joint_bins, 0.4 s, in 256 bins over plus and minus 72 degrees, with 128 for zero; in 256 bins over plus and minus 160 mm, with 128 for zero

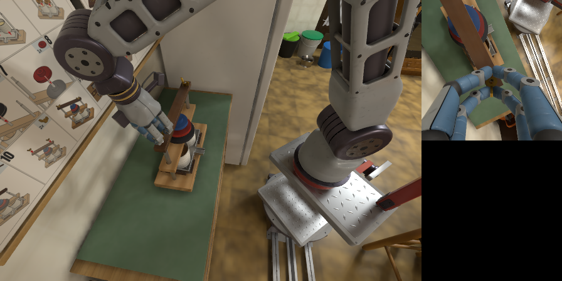R joints 27 22 96 -7 73 -139, 694 -250 303, -22 -2 -97, -42 90 8, 0, tips 18 -5 146, 18 7 146, -18 5 146, -18 -8 145. Torso joints 454. Base. Camera 742 97 688, -31 -53 -79, -86 51 0

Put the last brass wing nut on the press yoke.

128 128 129 128 127 128 0 128 128 128 128 128 128 128 128 128 128 128 128 128 128 128 128
